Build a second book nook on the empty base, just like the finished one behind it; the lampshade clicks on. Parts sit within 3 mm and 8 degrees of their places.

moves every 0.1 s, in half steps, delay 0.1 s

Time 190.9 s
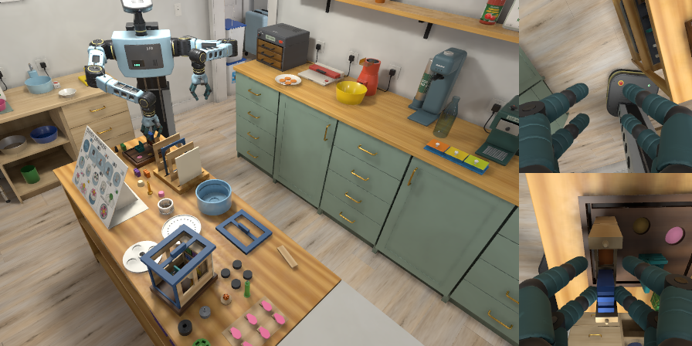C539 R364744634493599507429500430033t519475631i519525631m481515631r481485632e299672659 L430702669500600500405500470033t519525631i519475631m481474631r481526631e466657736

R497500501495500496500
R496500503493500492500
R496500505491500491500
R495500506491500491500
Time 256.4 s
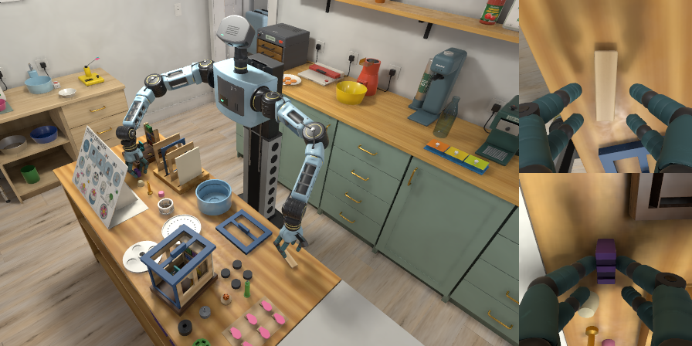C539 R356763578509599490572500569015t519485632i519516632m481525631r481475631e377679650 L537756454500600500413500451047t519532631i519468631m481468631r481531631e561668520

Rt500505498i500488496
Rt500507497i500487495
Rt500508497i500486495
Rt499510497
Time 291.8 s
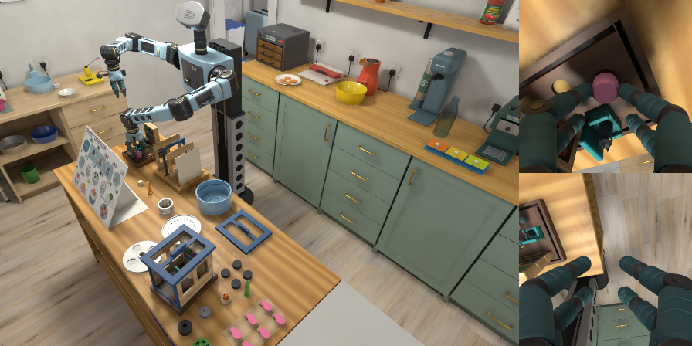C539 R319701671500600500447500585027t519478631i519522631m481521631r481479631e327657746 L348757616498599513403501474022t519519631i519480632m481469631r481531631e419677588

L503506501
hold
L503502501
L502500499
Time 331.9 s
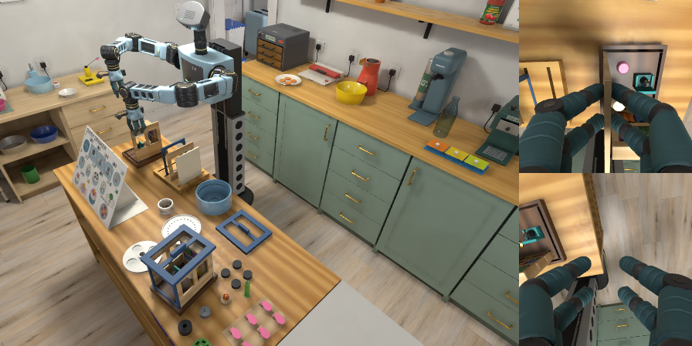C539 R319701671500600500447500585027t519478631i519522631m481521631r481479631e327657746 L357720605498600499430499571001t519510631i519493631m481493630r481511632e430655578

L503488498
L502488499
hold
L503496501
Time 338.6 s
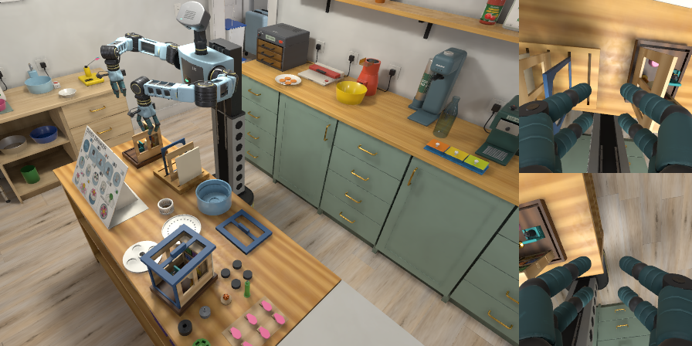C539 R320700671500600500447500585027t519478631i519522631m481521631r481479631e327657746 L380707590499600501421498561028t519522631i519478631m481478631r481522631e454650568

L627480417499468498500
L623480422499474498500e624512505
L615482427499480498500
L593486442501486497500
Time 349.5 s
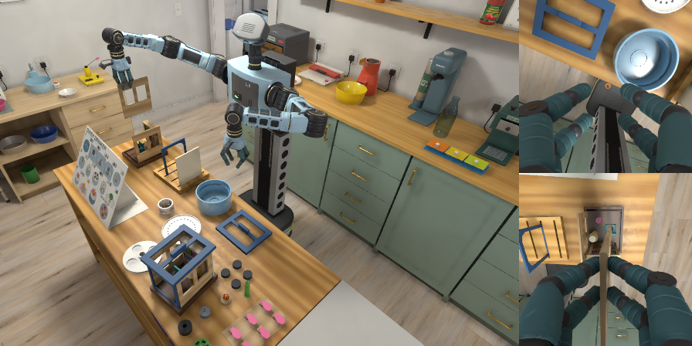C539 R346667624500600500429500570001t518491632i519508631m481507631r481490632e395639676 L481701523500600500408500539028t519522631i519478631m481478631r481522631e558654523

R404602580506502505500
R420622564505502507500
R447642536
R474654511e486556515
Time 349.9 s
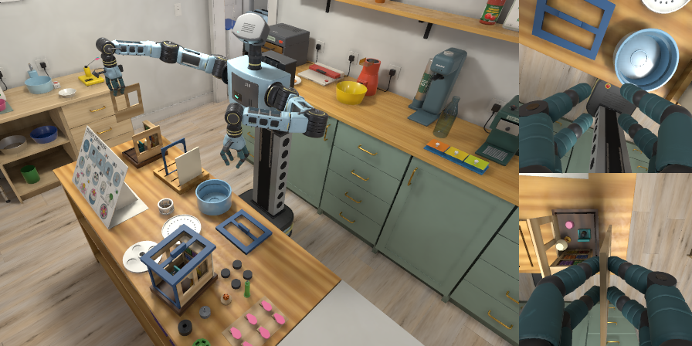C539 R330684636498600502430497571001t518491632i519508631m481507631r481490632e393645677 L481701522500600500408500539028t519522631i519478631m481478631r481522631e558654523

R501656484e491554516
R521646466501498502500e493552507
R530620462
R530590465
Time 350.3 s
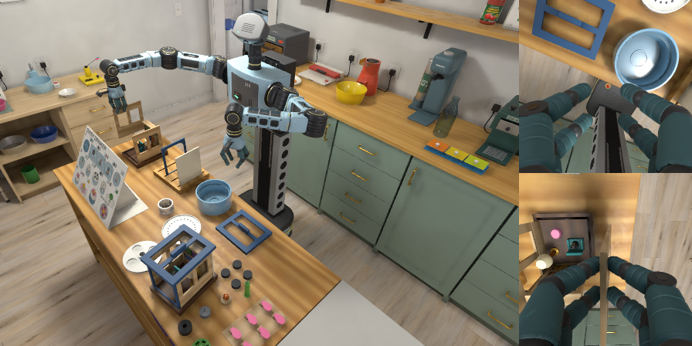C539 R329709634497600503430496571001t518491632i519508631m481507631r481490632e391654680 L481701523500600500408500539028t519522631i519478631m481478631r481522631e558654523

R523552477497500499500
hold
hold
hold
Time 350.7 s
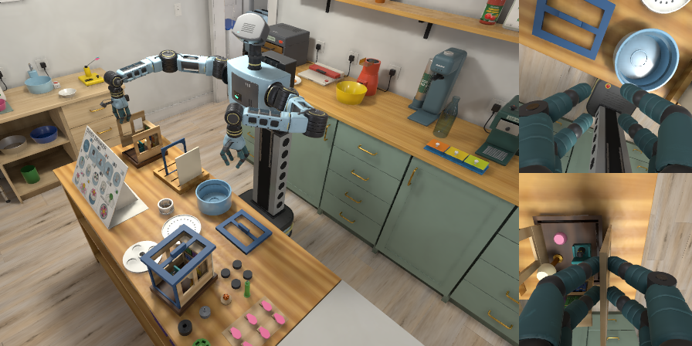C539 R332718630497600503429496571001t518491632i519508631m481507631r481490632e391658681 L481701523500600500408500539028t519522631i519478631m481478631r481522631e558654523

hold
hold
hold
hold
R504498499
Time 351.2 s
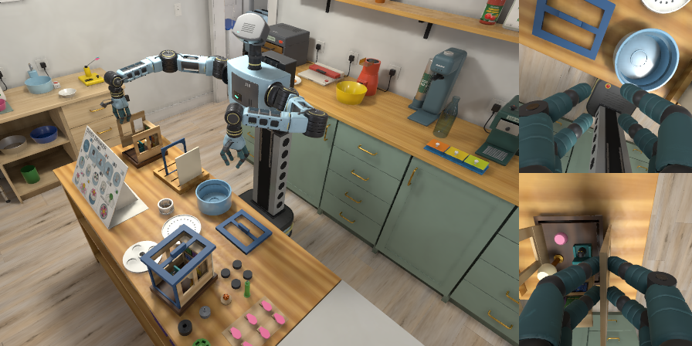C539 R332718630497600502429497571001t518491632i519508631m481507631r481490632e391658681 L481701523500600500408500539028t519522631i519478631m481478631r481522631e558654523

hold
hold
hold
hold
R505498497498498497500
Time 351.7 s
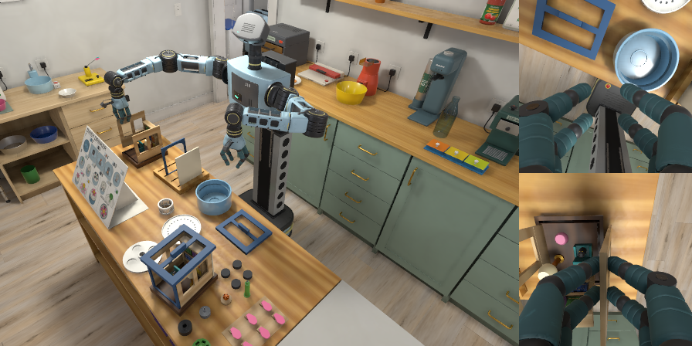C539 R333718630497600502429497571001t518491632i519508631m481507631r481490632e391658681 L481701523500600500408500539028t519522631i519478631m481478631r481522631e558654523

R509500492494496492500
R511502488492496488500
R511504488490496490500
R509502492493498493500
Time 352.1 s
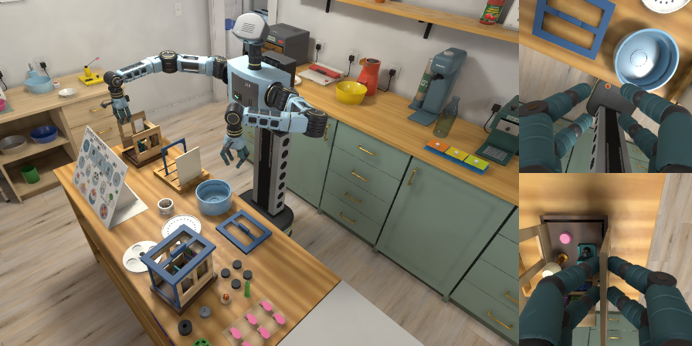C539 R333718629501600500428501570001t518491632i519508631m481507631r481490632e391659680 L481701523500600500408500539028t519522631i519478631m481478631r481522631e558654523

hold
hold
hold
R503500501
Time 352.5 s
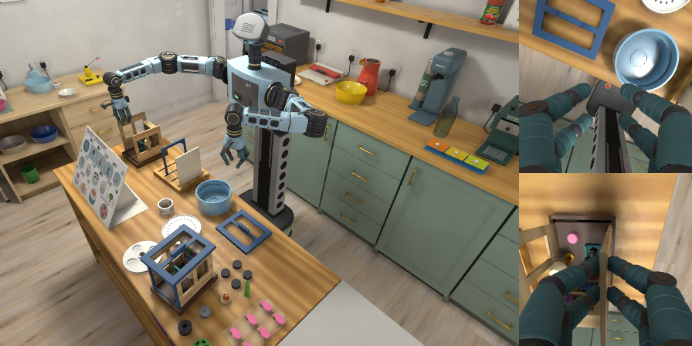C539 R334718627504600497428505569001t518491632i519508631m481507631r481490632e391660679 L481701523500600500408500539028t519522631i519478631m481478631r481522631e558654523

hold
R502504499
R503504501
R503506501
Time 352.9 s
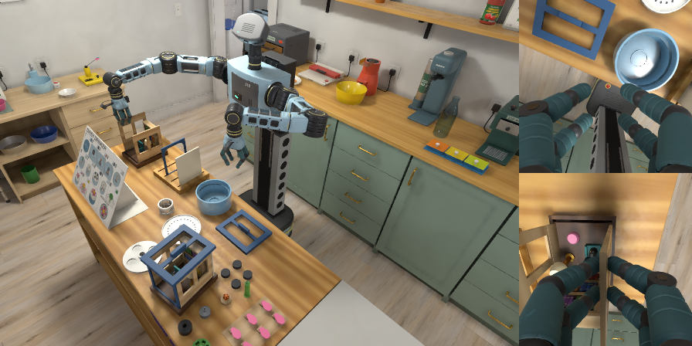C539 R334719627504600497428505569001t518491632i519508631m481507631r481490632e391660679 L481701523500600500408500539028t519522631i519478631m481478631r481522631e558654523

hold
R501502502
R501502502
R503506501
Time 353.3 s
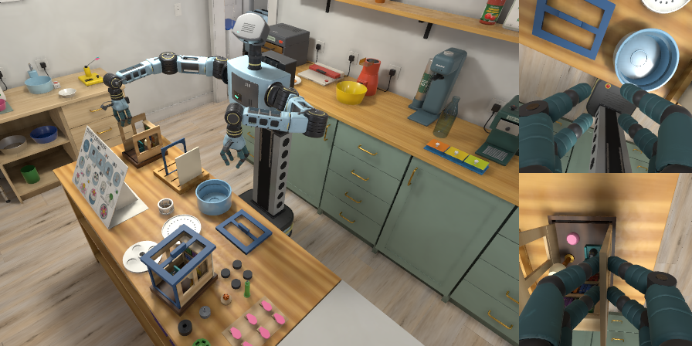C539 R334720627504600497428505569001t518491632i519508631m481507631r481490632e391660679 L481701523500600500408500539028t519522631i519478631m481478631r481522631e558654523

R504506502
R504504502
hold
hold
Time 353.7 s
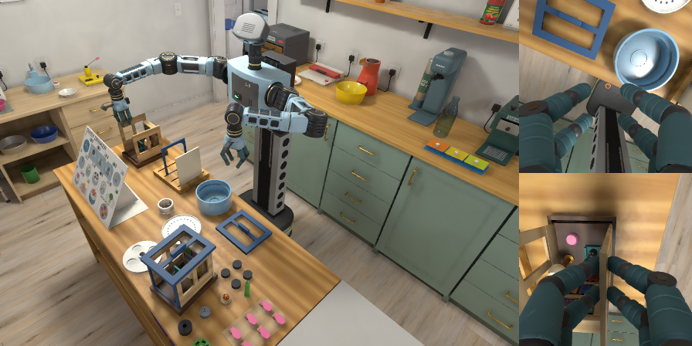C539 R334721627504600497428505569001t518491632i519508631m481507631r481490632e391660679 L482701523500600500408500539028t519522631i519478631m481478631r481522631e558654523

hold
R501496502t501502499i500497499m500498499r500504498
R501490502t501503498i500496498m500498498r500505497
R501490502t501504496i500494497m500496497
R501490502t501505496i500492496r500506497
Rt501507495i500491495m500492496r500508496
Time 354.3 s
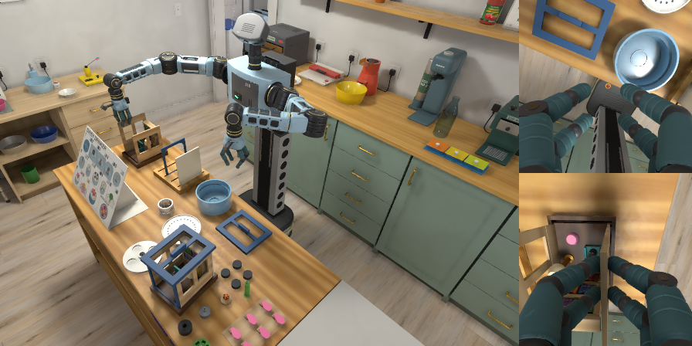C539 R334720627504600497428505569002t519490631i519509631m481509631r481490632e391660679 L481702522500600500408500539028t519522631i519478631m481478631r481522631e558654523

R503496501t500508497i500490495m500490496r500509496
hold
R503498501502502499500
Rt499502501i500498500m500498500r500502500
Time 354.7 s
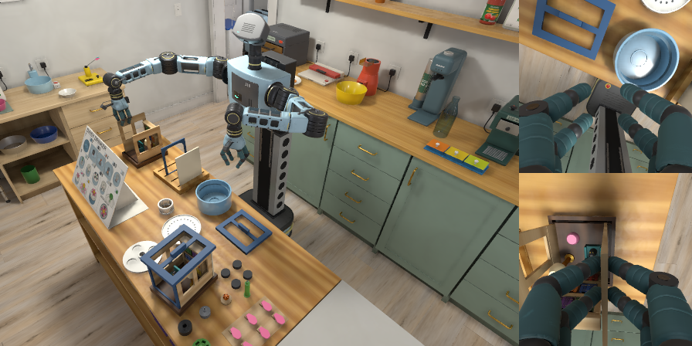C539 R334719627504600497428505569001t519491630i519508630m481508630r481490631e391660678 L481701523500600500408500539028t519522631i519478631m481478631r481522631e558654523

Rt498503502i500496500m500496500r500504500
R503498501500500500500t498504502i500494500m500494499r500506499
R503496501t498506500i500491498m500492498r500508498
R501490502t500507498i500489496m500490496r500510496
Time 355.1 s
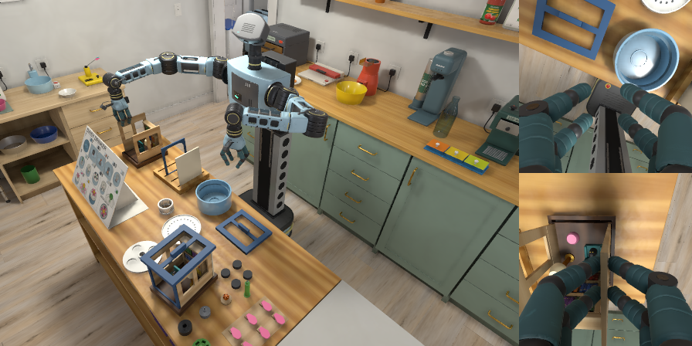C539 R334719627505600497428505570002t518491634i519509632m481508632r481490633e391660678 L481701523500600500408500539028t519522631i519478631m481478631r481522631e558654523

R501488502t501508494i500488494m500490495r500510495
hold
R504494502
Rt501502499i500498498m500498498r500502499
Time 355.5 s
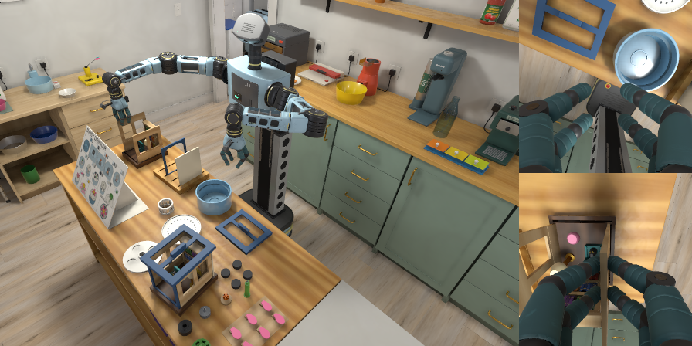C539 R334718627505600497428505569001t518491632i519508632m481508631r481490632e391660678 L481701523500600500408500539028t519522631i519478631m481478631r481522631e558654523

Rt501503499i500497497m500497497r500504498
Rt501505498m500496497r500506497
Rt501506497i500494496m500493496r500508496
R501500504502500499500t501507497i500491496m500491496r500509496
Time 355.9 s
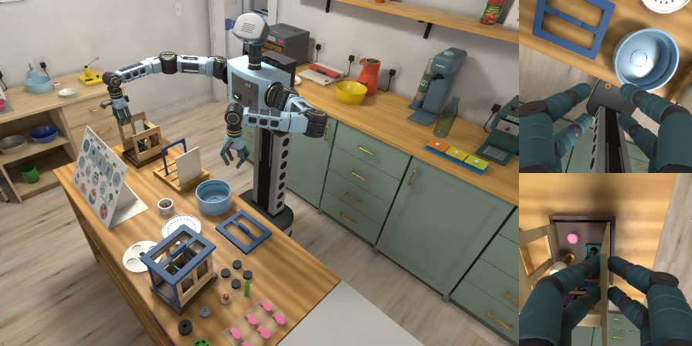C539 R334718627505600497428505569002t519490632i519509630m481509630r481490632e391660678 L481701523500600500408500539028t519522631i519478631m481478631r481522631e558654523

R499500506502502499500t500508497i500489496m500489496r500510496
R500502507504502499500
R500502507
hold
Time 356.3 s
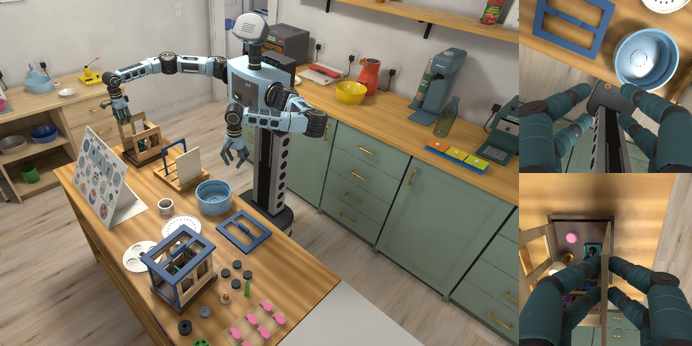C539 R334718628505600499429505570001t519492631i519509630m481508630r481490631e391660677 L481701523500600500408500539028t519522631i519478631m481478631r481522631e558654523

hold
R503500501
hold
hold
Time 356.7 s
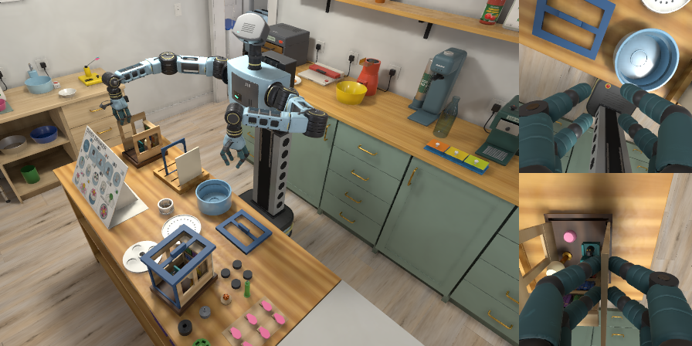C539 R333719628505600499429504570001t519491631i519509630m481508631r481490632e391660677 L481701523500600500408500539028t519522631i519478631m481478631r481522631e558654523

hold
hold
R504496502
R506496501500498500500
R507496500500496500500
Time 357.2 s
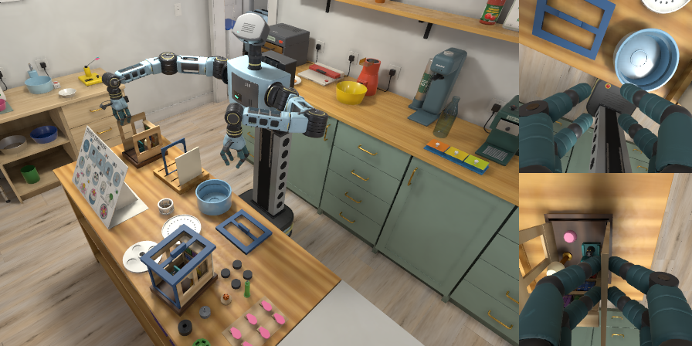C539 R334719628505600499429504570001t519491631i519509630m481508631r481490632e391660677 L481701523500600500408500539028t519522631i519478631m481478631r481522631e558654523

hold
hold
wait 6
R503500501502500499500
R502500499
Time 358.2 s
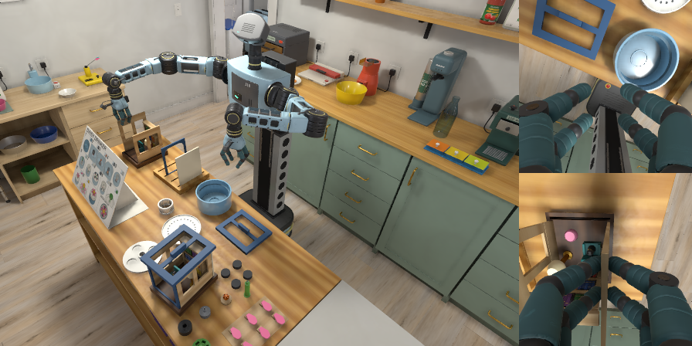C539 R334719628505600499428504569001t519491631i519509630m481508631r481490632e391660678 L481701523500600500408500539028t519522631i519478631m481478631r481522631e558654523

R502502499502498499500
hold
hold
hold
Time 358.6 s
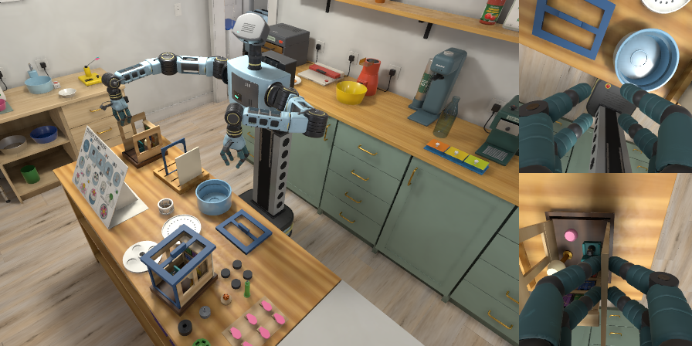C539 R334719628506600500427504568001t519491631i519509630m481508631r481490632e391660676 L481701522500600500408500539028t519522631i519478631m481478631r481522631e558654523

hold
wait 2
R501496502498502501500
R501496502495502503500
R501494502
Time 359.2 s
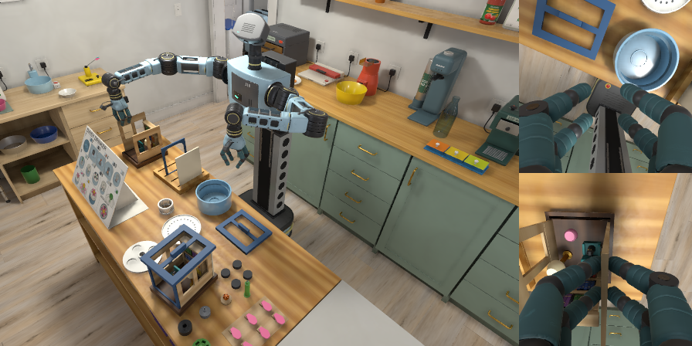C539 R334719628506600500427504568001t519491631i519509630m481508631r481490632e391660676 L481701522500600500408500539028t519522631i519478631m481478631r481522631e558654523

R501494502495500503500
R503496501497500502500
R503500501
hold
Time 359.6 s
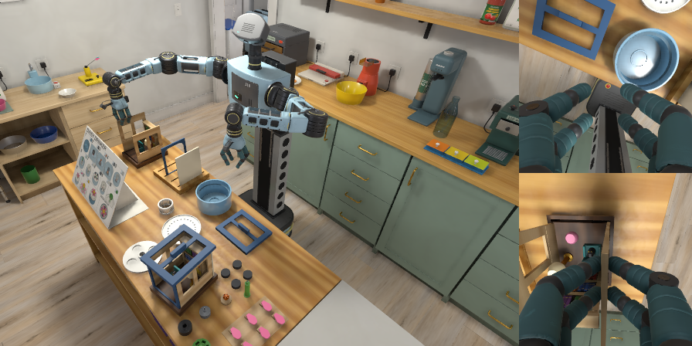C539 R334719628504600497428504569001t519491631i519509630m481508631r481490632e391660678 L481701523500600500408500539028t519522631i519478631m481478631r481522631e558654523

hold
hold
hold
hold
R504490502
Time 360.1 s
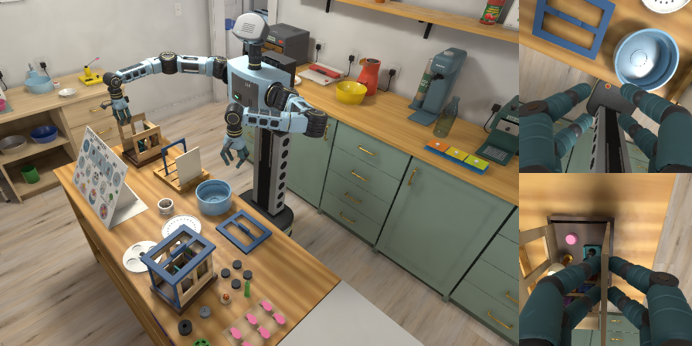C539 R334719628503600497428505569001t519491631i519509631m481508631r481490632e391660679 L481701523500600500408500539028t519522631i519478631m481478631r481522631e558654523

R504484502
hold
hold
R503496501
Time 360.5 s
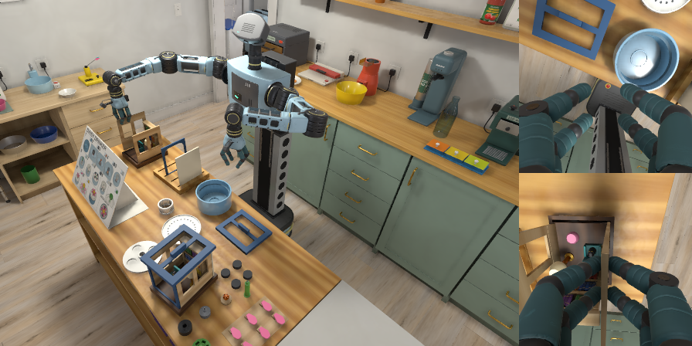C539 R334717628503600497428505569001t519491631i519509631m481508631r481490632e391659679 L481701523500600500408500539028t519522631i519478631m481478631r481522631e558654523

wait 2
R502500503502500499500
R502504503505500497500
R502506503
R501504502505498497500
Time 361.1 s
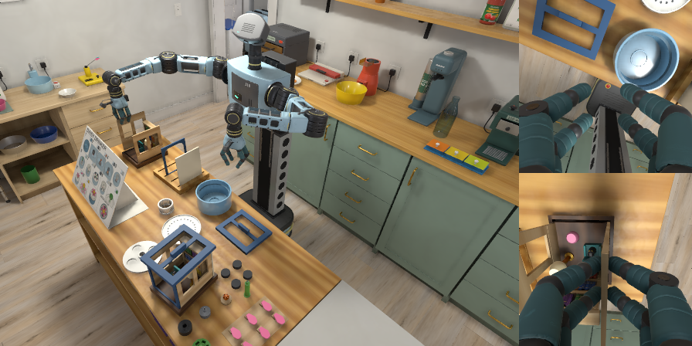C539 R334718628505600498428504569001t519491631i519509631m481508631r481490632e391660677 L481701523500600500408500539028t519522631i519478631m481478631r481522631e558654523

R503504501
R501504502502500499500
R504502502
hold
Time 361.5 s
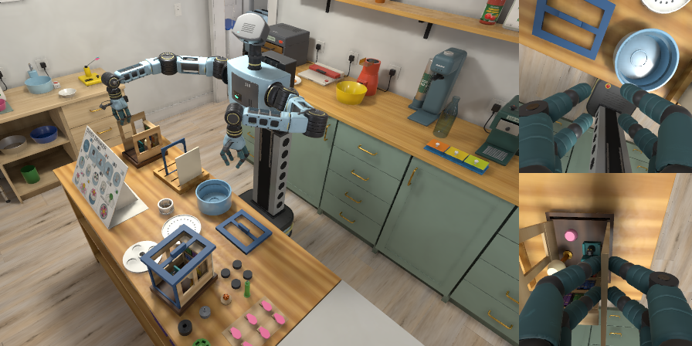C539 R334719628506600500427504569001t519491631i519509631m481508631r481490632e391660676 L481702522500600500408500539028t519522631i519478631m481478631r481522631e558654523

hold
hold
hold
R503502501
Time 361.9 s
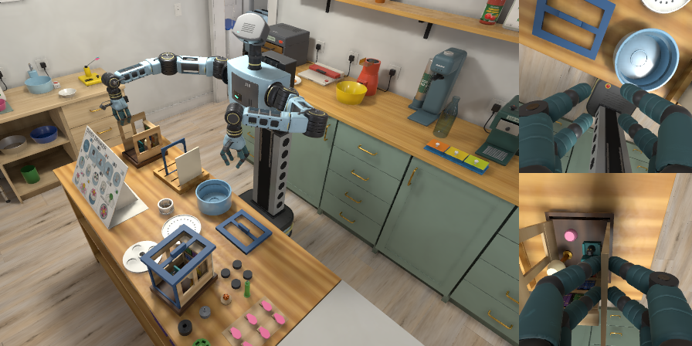C539 R334719628506600500428504569001t519491631i519509631m481508631r481490632e391660676 L481701523500600500408500539028t519522631i519478631m481478631r481522631e558654523

R503504501
R503506501
R503504501
R503504501
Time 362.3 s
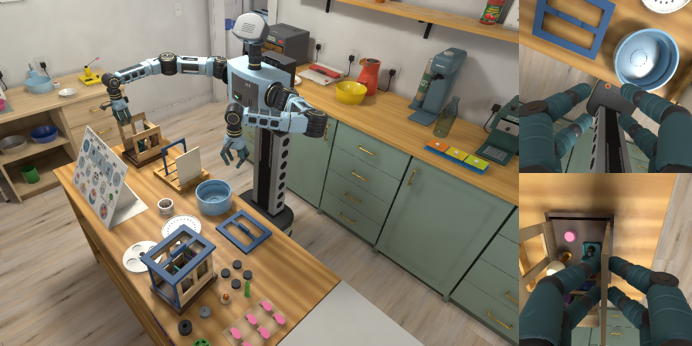C539 R334720628506600500428504569001t519491631i519509631m481508631r481490632e391660676 L481701523500600500408500539028t519522631i519478631m481478631r481522631e558654523

R504504502
R504506502
R502506503
hold
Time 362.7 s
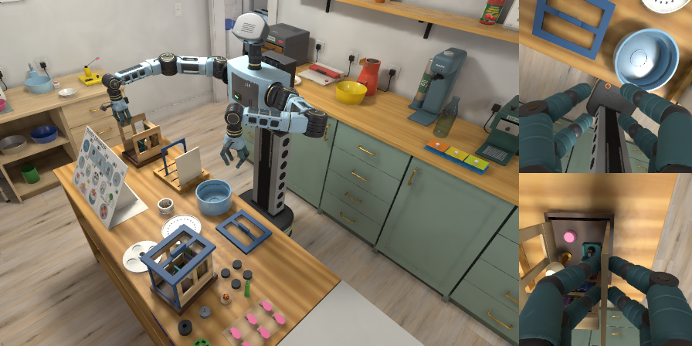C539 R334721628506600500428504569001t519491631i519509631m481508631r481490632e390661676 L481701523500600500408500539028t519522631i519478631m481478631r481522631e558654523

hold
hold
hold
R503504501
R503510501
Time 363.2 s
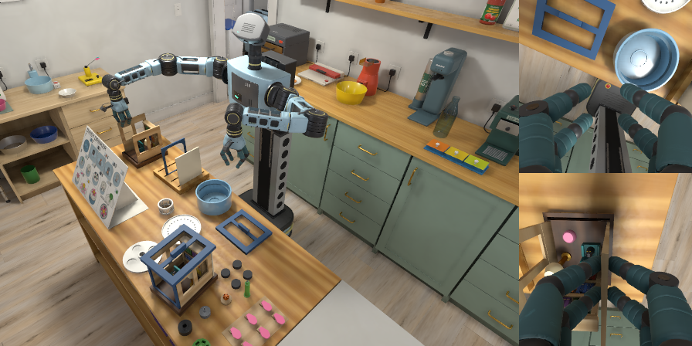C539 R334721628506600500428504569001t519491631i519509631m481508631r481490632e390661676 L481701523500600500408500539028t519522631i519478631m481478631r481522631e558654523

R503514501
R503514501
R503514501
R504512502
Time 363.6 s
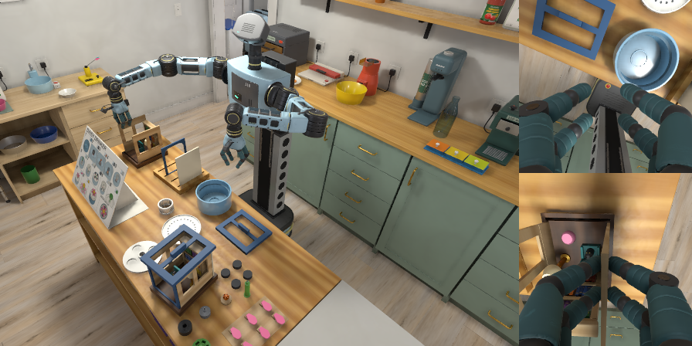C539 R334724628506600500428504569001t519491631i519509631m481508631r481490632e390662676 L481701523500600500408500539028t519522631i519478631m481478631r481522631e558654523

R504510502
R504508502
hold
hold
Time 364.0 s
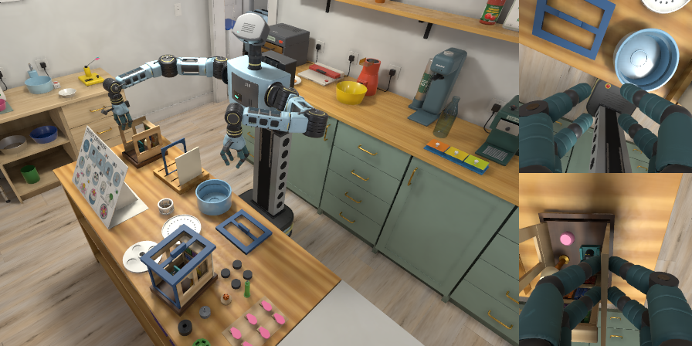C539 R334726628506600500428504569001t519491631i519509631m481508631r481490632e390663676 L482701523500600500408500539028t519522631i519478631m481478631r481522631e558654523

hold
R501500502t500501500i500499500m500499500r500501500
Rt500500501i500501500m500499500r500499500
Rt500498500i500502500m500502500r500498500
Rt500496500i500504500m500504500r500496500
Rt500489499i500510500m500511500r500490499
R503496501t500488499i500512500m500513500r500489499
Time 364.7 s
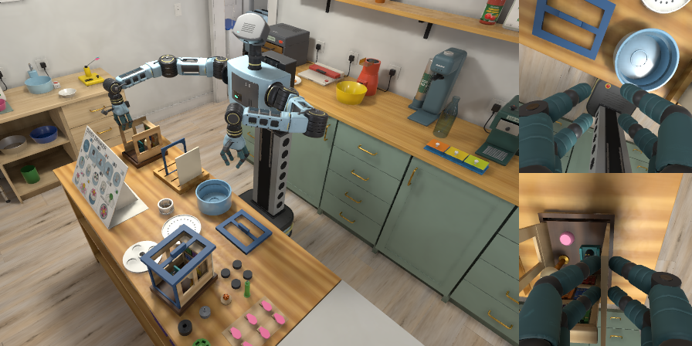C539 R334726628506600500428504569011t519486632i519513631m481512631r481485632e390663676 L481702522500600500408500539028t519522631i519478631m481478631r481522631e558654523

R503492501i500509500m500510500r500492499
R504484502t500497500m500505500
R502472503r500499500
R502458503
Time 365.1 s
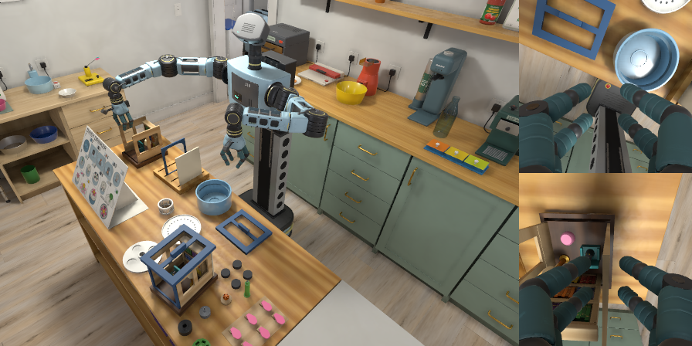C539 R334724628506600500428504569028t519478631i519522631m481522631r481478631e390662676 L481701523500600500408500539028t519522631i519478631m481478631r481522631e558654523

R501450502
R503450501
R503464501
hold
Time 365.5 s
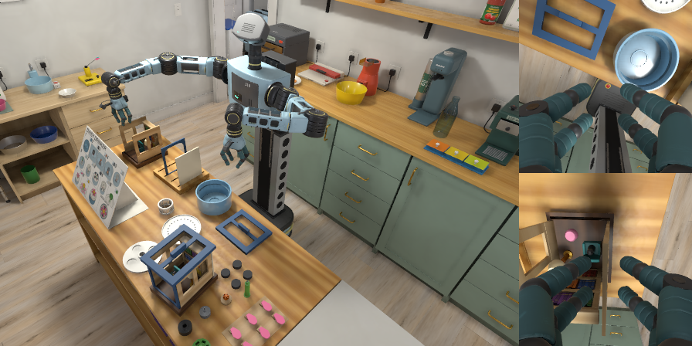C539 R334717628506600500428504569028t519478631i519522631m481522631r481478631e391660676 L481701523500600500408500539028t519522631i519478631m481478631r481522631e558654523

hold
hold
hold
R523488487
R545478470
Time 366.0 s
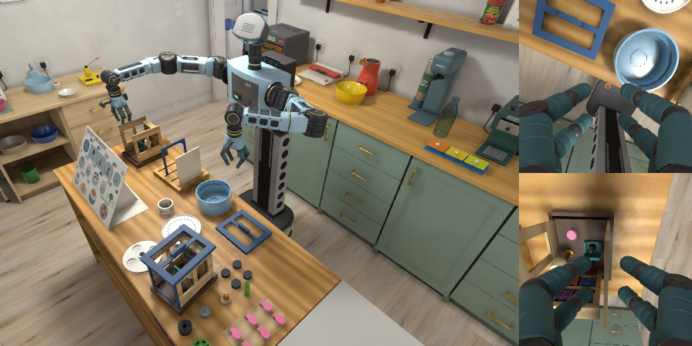C539 R334716628506600500428504569028t519478631i519522631m481522631r481478631e391659676 L481701523500600500408500539028t519522631i519478631m481478631r481522631e558654523

R576464445
R599460425e505476507
R618464410498500501500e504472495
R628474403e503478483
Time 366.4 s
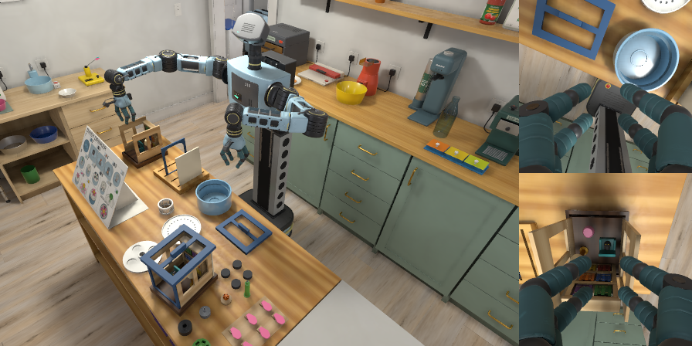C539 R346710618505600500428504569028t519478631i519522631m481522631r481478631e391655678 L481701523500600500408500539028t519522631i519478631m481478631r481522631e558654523

R632488400498502501500
R634498399
R636504397498502501500
R636508397
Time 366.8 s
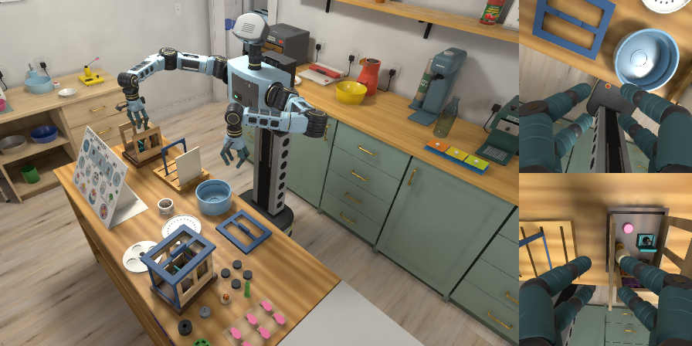C539 R364708604504600500428503569028t519478631i519522631m481522631r481478631e391653675 L482701522500600500408500539028t519522631i519478631m481478631r481522631e558654523

R636510397496500501500
R634514399e516494414
R634516399
R634518399498502501500
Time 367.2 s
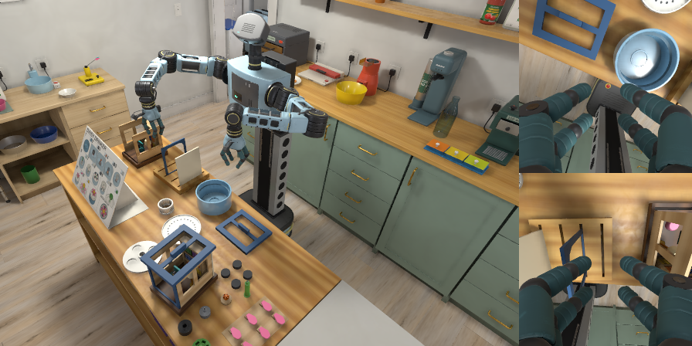C539 R386710586503600499428503569028t519478631i519522631m481522631r481478631e393653663 L482702522500600500408500539028t519522631i519478631m481478631r481522631e558654523

R631518401498502501500
R624520405
R604516422
R581512442
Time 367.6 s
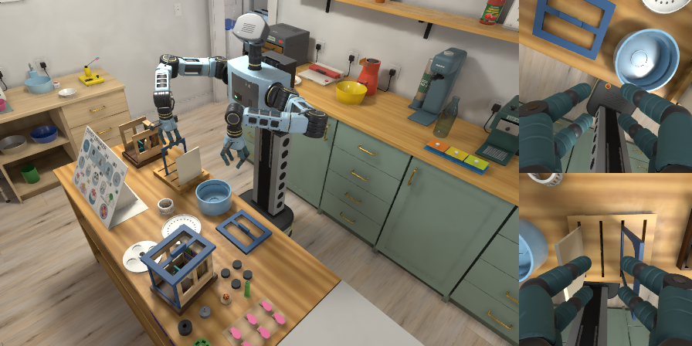C539 R407713569502600499429502570028t519478631i519522631m481522631r481478631e398653646 L482702522500600500408500539028t519522631i519478631m481478631r481522631e558655523

R548508467
R523504487
R506500498
hold
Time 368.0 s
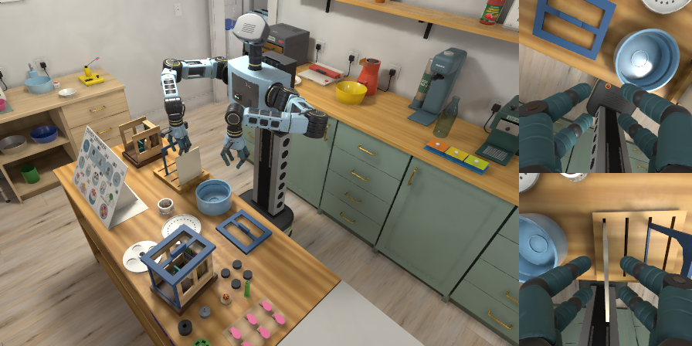C539 R418715561502600499429502570028t519478631i519522631m481522631r481478631e403654638 L482702522500600500408500539028t519522631i519478631m481478631r481522631e558654523

hold
hold
hold
hold
